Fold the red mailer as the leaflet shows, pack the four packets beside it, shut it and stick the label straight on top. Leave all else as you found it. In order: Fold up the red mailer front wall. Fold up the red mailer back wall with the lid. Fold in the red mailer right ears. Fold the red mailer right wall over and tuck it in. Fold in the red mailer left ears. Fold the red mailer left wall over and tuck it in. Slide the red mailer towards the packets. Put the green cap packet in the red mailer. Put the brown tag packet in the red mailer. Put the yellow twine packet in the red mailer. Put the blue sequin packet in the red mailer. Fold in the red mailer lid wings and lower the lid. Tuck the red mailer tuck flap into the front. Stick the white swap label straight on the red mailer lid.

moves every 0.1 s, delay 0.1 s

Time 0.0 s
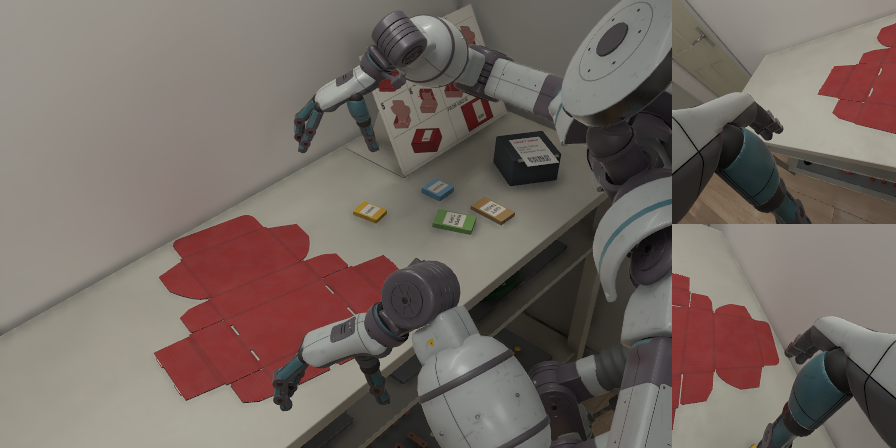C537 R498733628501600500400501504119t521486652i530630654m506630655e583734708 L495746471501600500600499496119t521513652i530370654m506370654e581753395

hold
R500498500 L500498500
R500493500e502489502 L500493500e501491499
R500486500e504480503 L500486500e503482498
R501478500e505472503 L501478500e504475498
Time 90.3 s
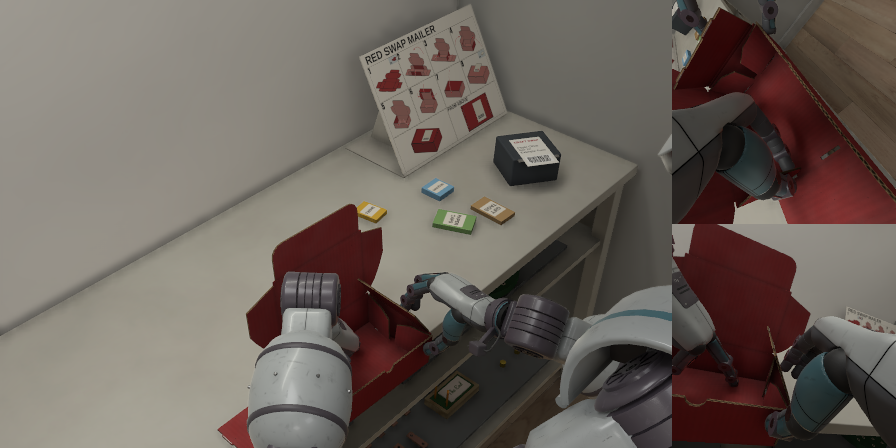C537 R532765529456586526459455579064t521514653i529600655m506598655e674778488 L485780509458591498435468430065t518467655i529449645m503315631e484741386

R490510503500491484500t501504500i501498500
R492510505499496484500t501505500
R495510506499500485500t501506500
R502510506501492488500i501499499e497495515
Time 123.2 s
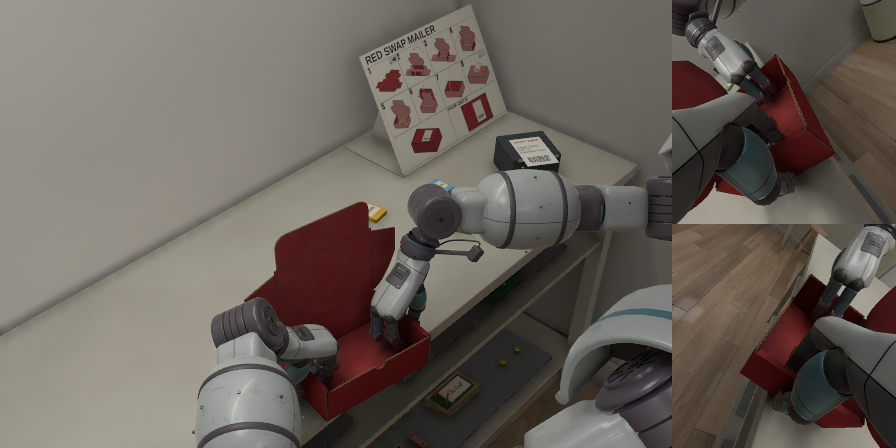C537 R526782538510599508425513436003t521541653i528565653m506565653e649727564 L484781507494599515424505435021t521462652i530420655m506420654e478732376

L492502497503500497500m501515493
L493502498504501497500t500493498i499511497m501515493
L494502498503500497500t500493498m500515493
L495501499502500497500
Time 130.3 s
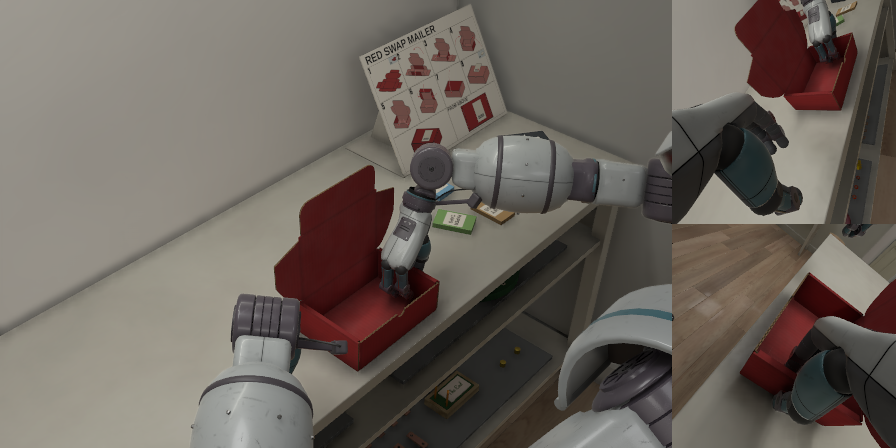C537 R532781572510599510435514425003t521542653i528566653m506566653e649721568 L474751485494600502503502400061t521482653i530402655m506401654e475713346

Rt501515496i501492497m500497498
Rt501500500i500499500m500499500
Rt500499500i500501500m500501500
hold
Rt500500499i500502500m500501500
Rm500502500
Rt500496500i499507501m500506500
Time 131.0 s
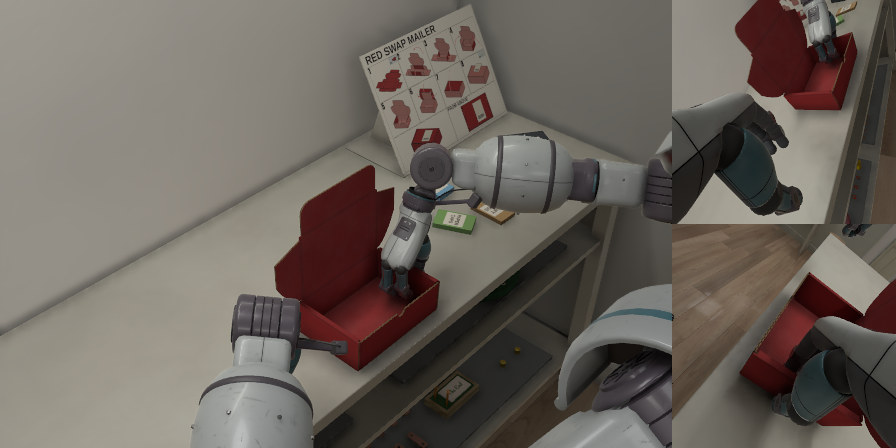C537 R532781572510599510435514425007t521539653i528567653m506567653e649721568 L474751485494600502503502400061t521482653i530402655m506401654e475713346

Rt500493500i500514501m500513500
Rt500490500i501520502m500515501
Rt500490500i501524502m500512501
Rt500490500i502529501m501516501
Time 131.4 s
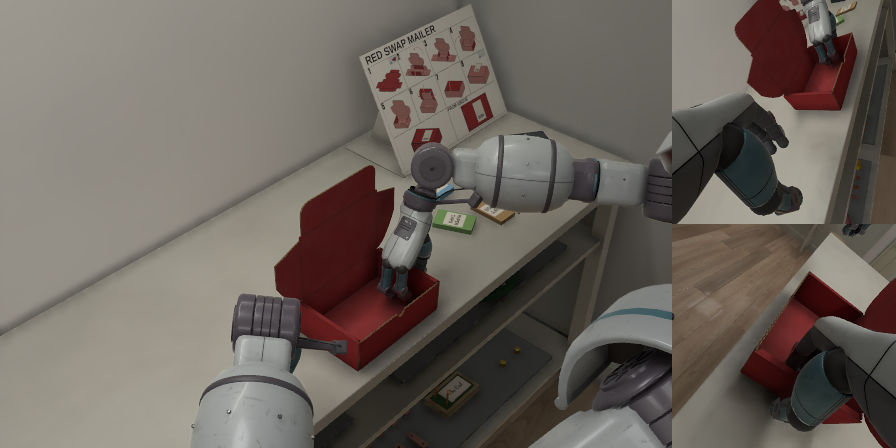C537 R532781573510599510435514425025t521531653i529576652m506579653e649721568 L474751485494600502502502400061t521482653i530402655m506401654e475713346

Rt500490500i503531501m501518501
Rt500489500i503532500m501521501
Rt500489500i502531499m500525500
Rt500489500i501530498m500525499
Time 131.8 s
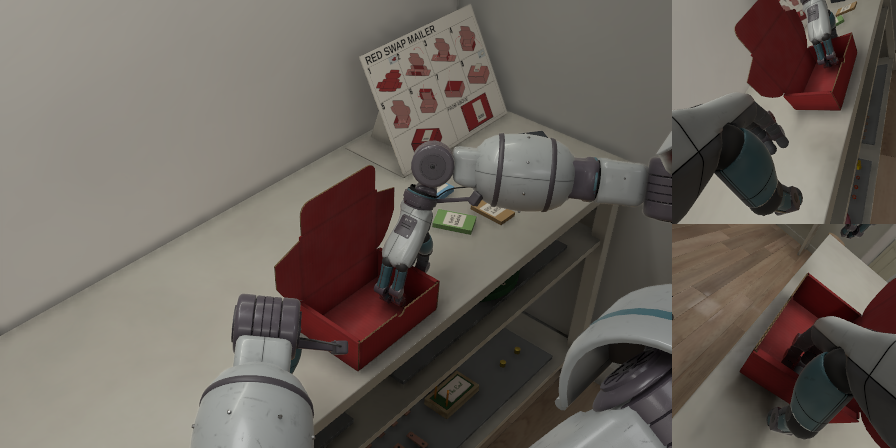C537 R532780573509599510435513425058t521519653i531600652m507597653e649720568 L474751485494600502503502400061t521482653i530402655m506401654e475713346

Rt500489500i500527497m500525498
Ri500521498m500519499
Ri499512499m499514500
Ri499502501m499510502
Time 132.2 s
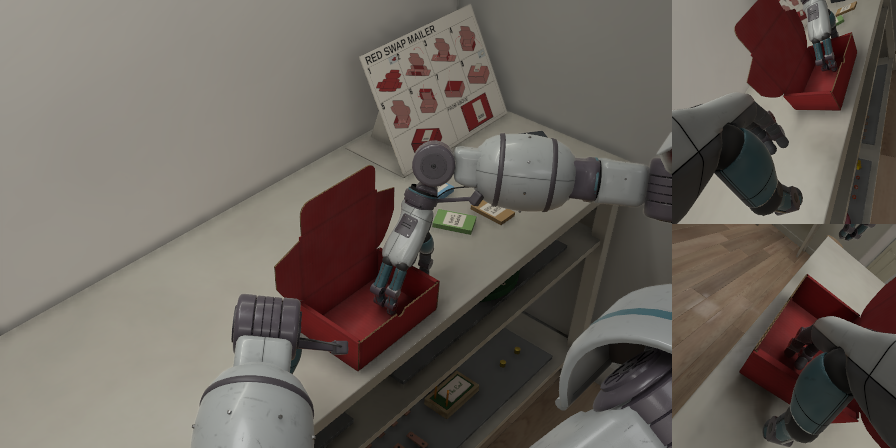C537 R532780573508599509435512425095t521507653i532629650m507616651e650720568 L474751485494600502503502400061t521482653i530402655m506401654e475713346

Ri499487503m499508502
Ri499481504m499506503
Ri499480503m499504503
Ri499481502m499502503
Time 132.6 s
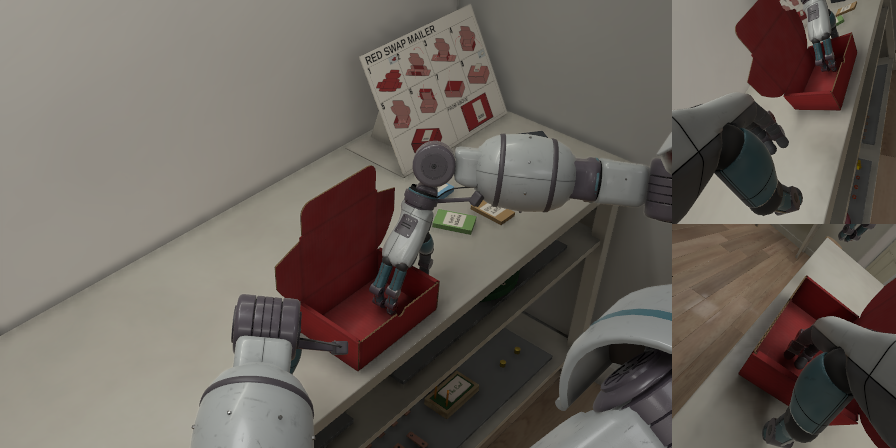C537 R532780572507599509435511425092t521506653i530621653m506617653e650721568 L474751485494600502503502400061t521482653i530402655m506401654e475713346

R501508501i499484502m499501503 L499501501
Ri500489501m499499503
Ri500498500m498497503
Ri500504499m498496502
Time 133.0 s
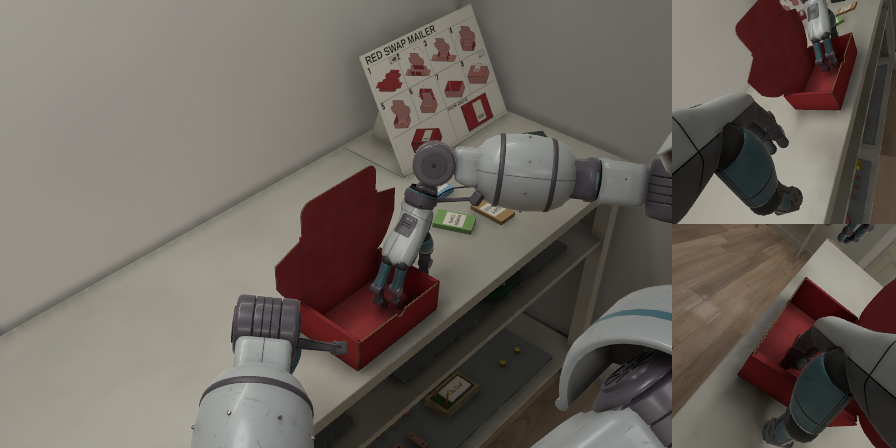C537 R531780572507599508435511425083t521506653i530602655m506617654e650721568 L474751485494600502503502400061t521482653i530402655m506401654e475713346

R501508501i500506500m498495502
R501496502i500505500m499494502e498492504
R501473503m499493501e498484509
R503456504502503498500m500493500e503479511
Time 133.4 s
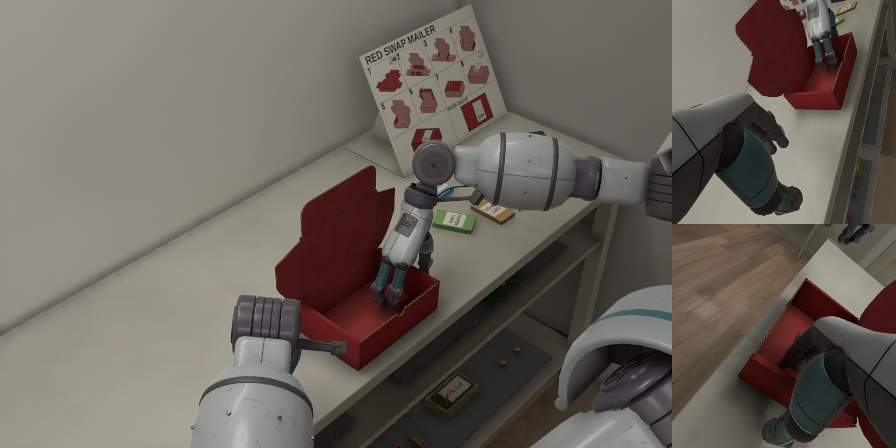C537 R532778572508599509435512425083t521507653i530608655m505612656e650720568 L474751485494600502503502400061t521482653i530402655m506401654e475713346

R507451504501508499500m501498499
R515460507501516500500m501500499
R523466512501525501500m501501499
R530472517501533502500
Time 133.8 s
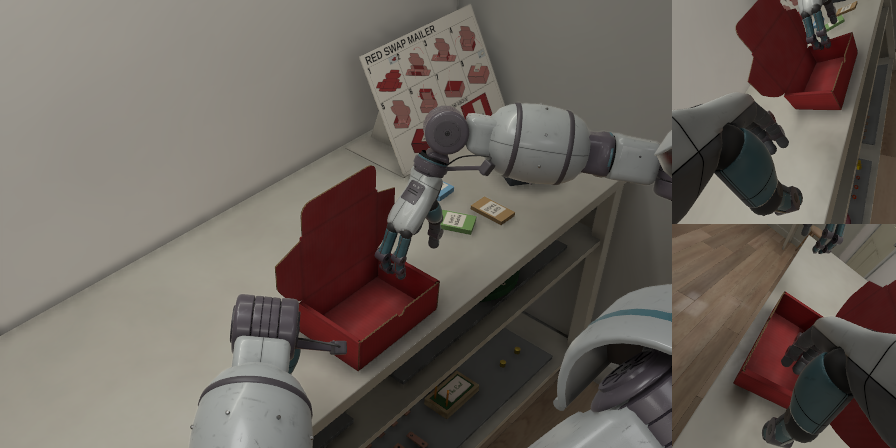C537 R536760574510599510425514436082t521507653i530609655m506609655e655713572 L474751485494600502503502400061t521482653i530402655m506401654e475713346

R535475521501539503500
R536479523501542503500
R534482523502542503500e551479496
R529486524502540502500e542479496
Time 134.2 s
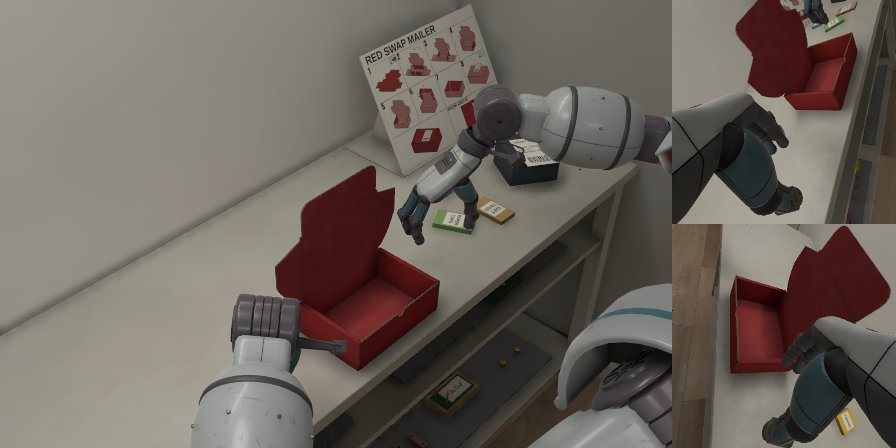C537 R550751583511599505402512485082t521507653i530609655m506609655e676706572 L474751485494600502502502400061t521482653i530402655m506401654e475713346

R525490527501538502500e533485495
R522494530501536503500
R519498532501534502500
R515501532502534502500
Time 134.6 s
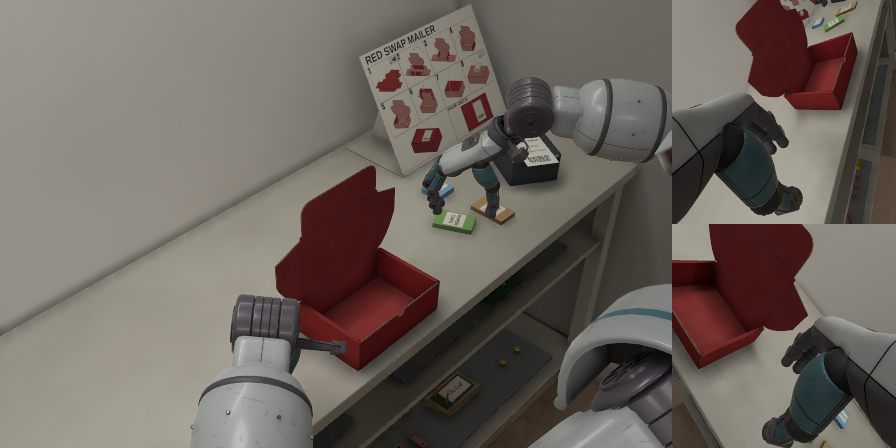C537 R560747593510599502407509537082t521507653i530609655m506609655e691700570 L474751485494600502503502400061t521482653i530402655m506401654e475713346

R510504533502535502500
R506509534502536502500
R502514536502537502500
R499519536502539501500e473519502
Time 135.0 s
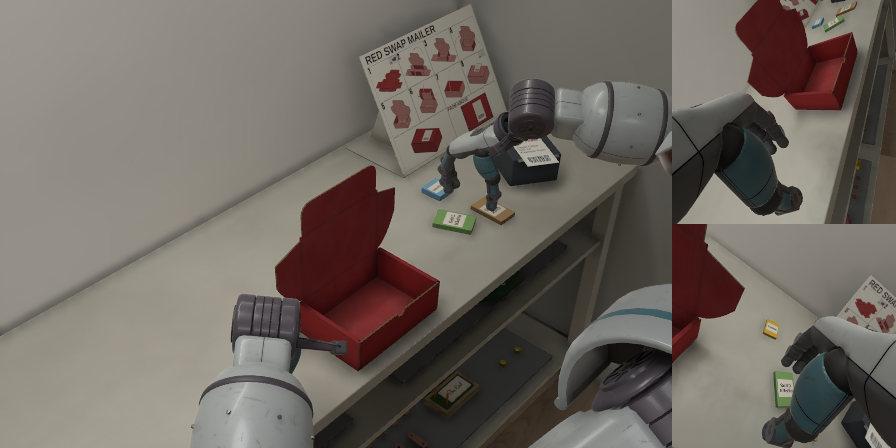C537 R564748607507600499436505576082t521507653i530609655m506609655e691701569 L474751485494600502503502400061t521482653i530402655m506401654e475713346

R495523536502540501500e464523502
R492524535502540501500e458526501
R490526533502539501500e453527500
R490525533503539501500e450525499
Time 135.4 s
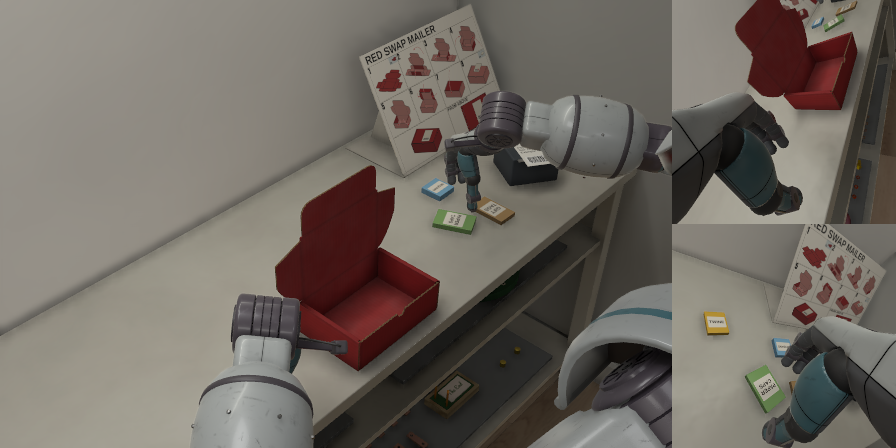C537 R562757622503600497486503599082t521507653i530609655m506609655e679710569 L474751485494600502503502400061t521482653i530402655m506401654e475713346

R490525532503538501500e447522497
R492521524502530500500e456516497
R495512512501516500500
hold
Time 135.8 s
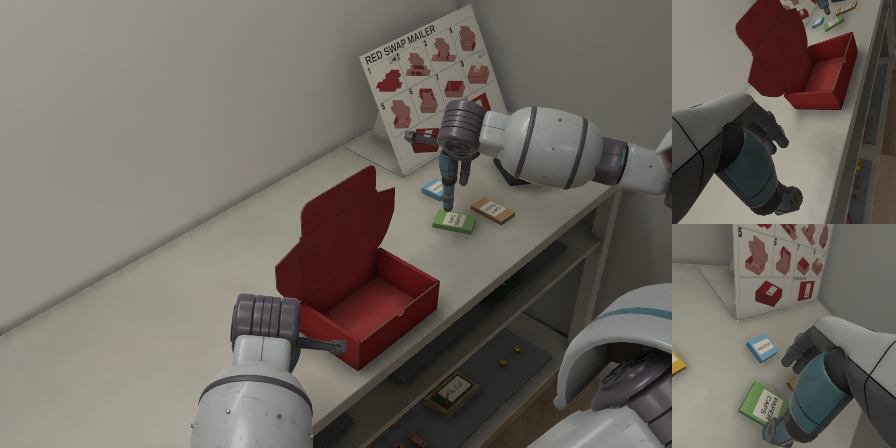C537 R559765633500600499532501595082t521507653i530609655m506609655e660718569 L474751485494600502503502400061t521482653i530402655m506401654e475713346

hold
hold
hold
hold
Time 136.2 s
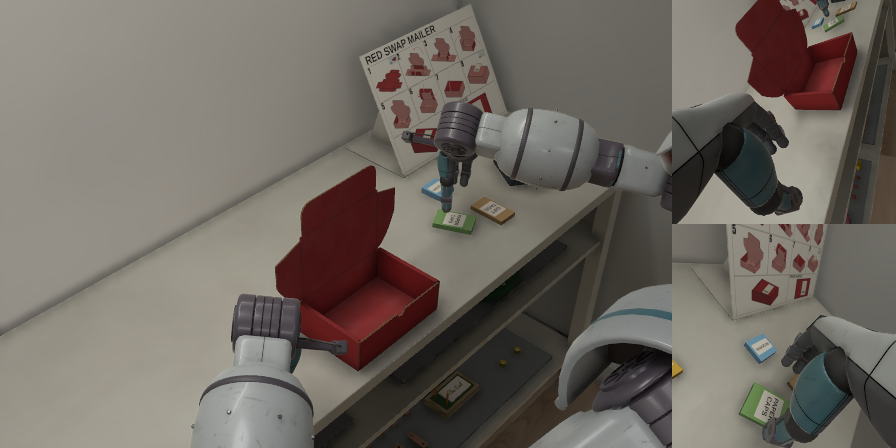C537 R559766633500600499533500594082t521507653i530609655m506609655e658719569 L474751485494600502503502400061t521482653i530402655m506401654e475713346

hold
R500499499
hold
hold
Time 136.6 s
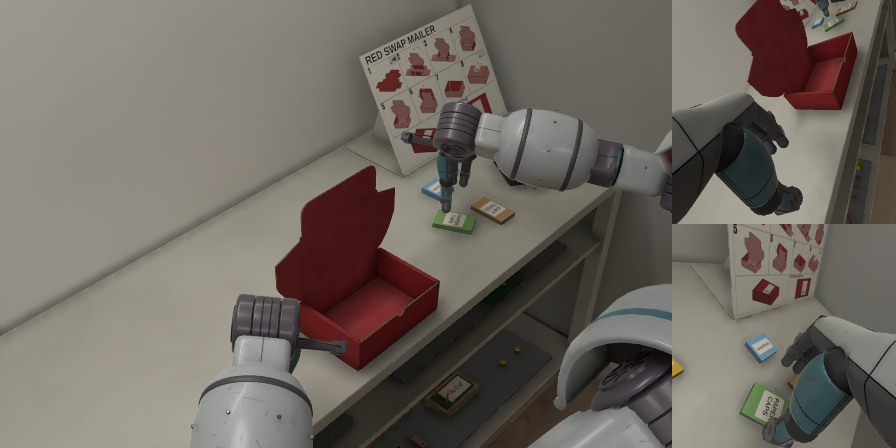C537 R559766633500600499533500595082t521507653i530609655m506609655e658719569 L474751485494600502503502400061t521482653i530402655m506401654e475714346

hold
R500515499501500500500t500502500i500498500m500498500
R500529498502500500500t500505500i500495500m500495500
R500538497i500495500
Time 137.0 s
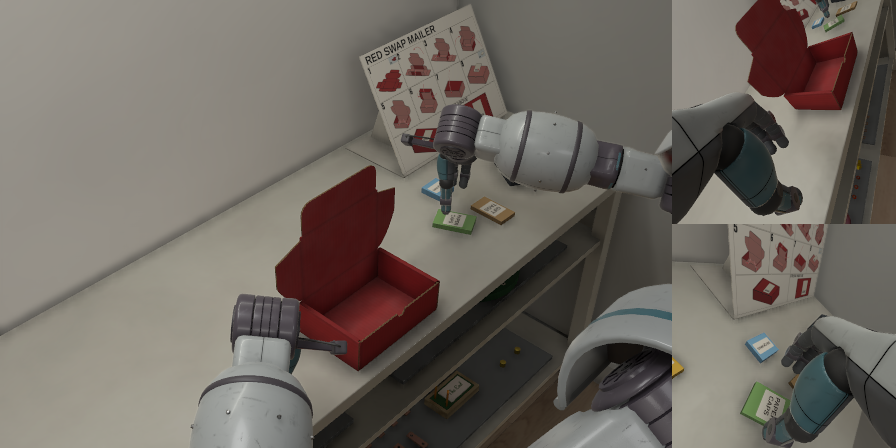C537 R559769633501600500533500595080t521507653i530608655m506608655e658719569 L474751485494600502503502400061t521482653i530402655m506401654e475713346

R500534499t500505500i500495500m500495500
R500528498501500500500t501500500i500499500m500499500
R500519499t500504500i500497500m500498499
R500509500t500501500i500499500m500498500
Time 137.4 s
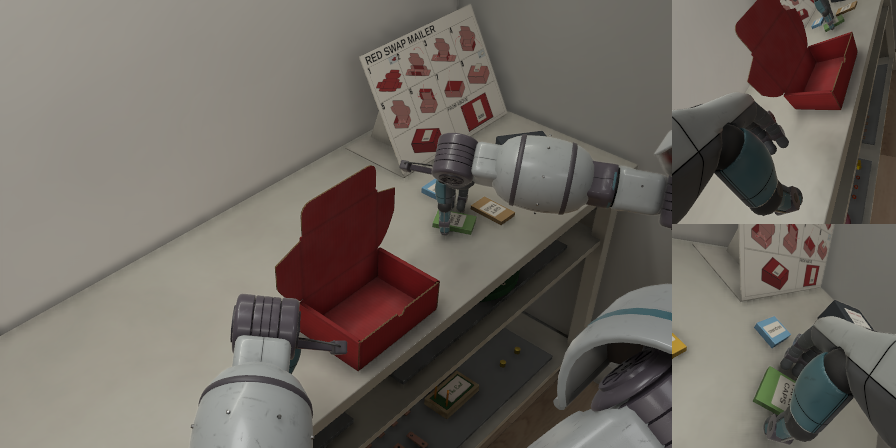C537 R559782632501600502533498595071t521512653i530603655m506604655e658725565 L474751485494600502503502400061t521482653i530402655m506401654e475714346

Rm500499500
Rt501506500i500497500m500498500
Rt501507500i500496500m500498500
hold
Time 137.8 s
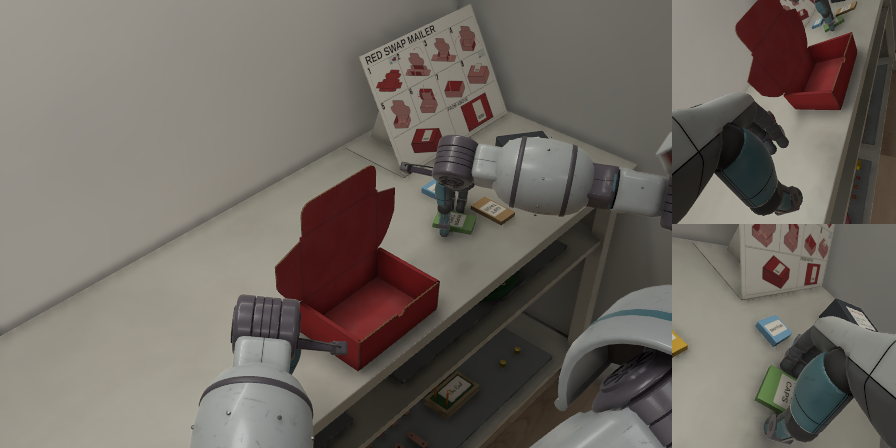C537 R558782632500600501533499595068t521512653i530601655m506602655e658726565 L474751485494600502503502400061t521482653i530402655m506401654e475713346

R501503500t501507500i500497500m500498500
R501501501t501508500i500497500m500498500e500497502
R501500501m500498500
Rt500507500i500497500m500497500
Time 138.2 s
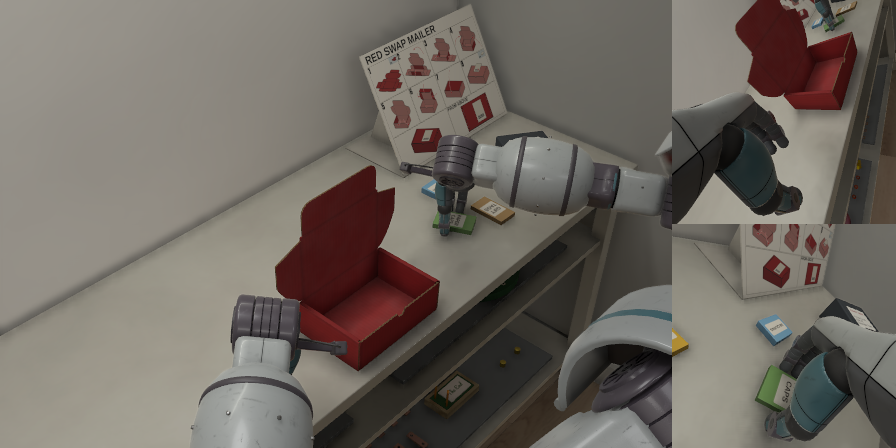C537 R558782632500600501533499595060t522517653i529597655m506599655e658725565 L474751485494600502503502400061t521482653i530402655m506401654e475714346

Rt500505500i500497500m500496500
Rt500505500i500497500
Rt500505500i500497500m500497500
Rt500506500i500496500m500497500
R500501501
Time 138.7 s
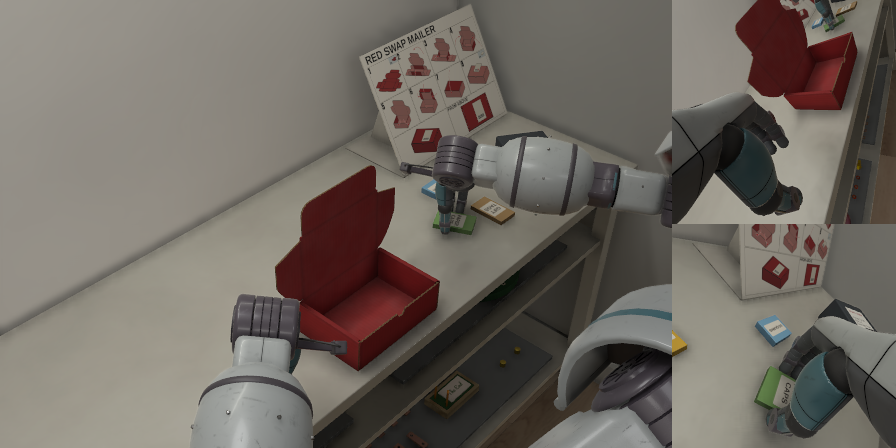C537 R559782632500600502533498594053t522521653i529594655m506595655e658725565 L474751485494600502503502400061t521482653i530402655m506401654e475713346

Rt500506499i500496499m500497499
Rt500507499i500496499
hold
Rm500498500
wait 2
R500497500
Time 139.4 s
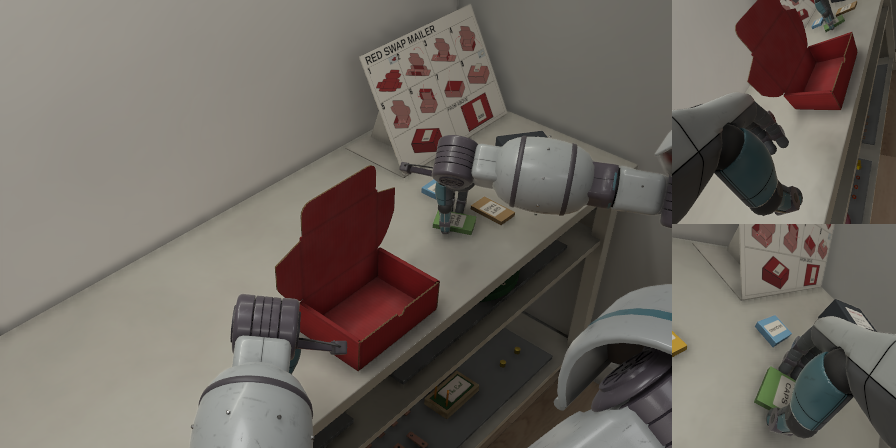C537 R559782632500600502533498594051t522521653i529593654m506594655e658725566 L474751485494600502503502400061t521482653i530402655m506401654e475713346

R500491500
R500479500
R500471500
R500477500
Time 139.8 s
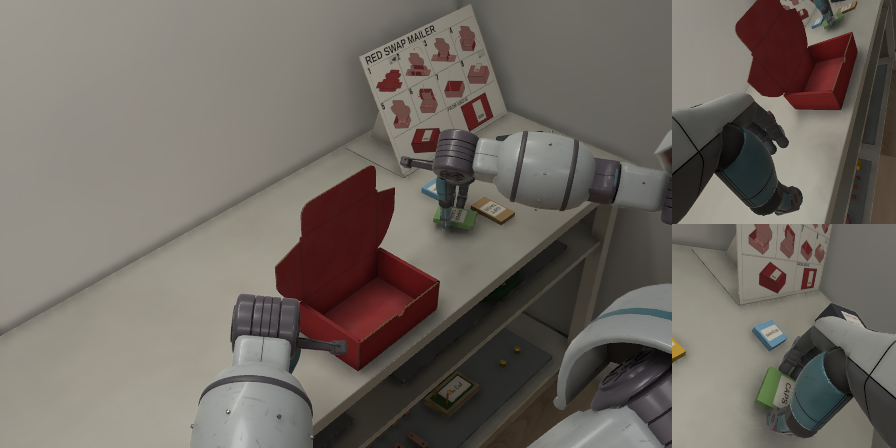C537 R559777632501600502533498594051t521521653i529593654m506594655e658724566 L474751485494600502503502400061t521482653i530402655m506401654e475714346

hold
hold
hold
hold
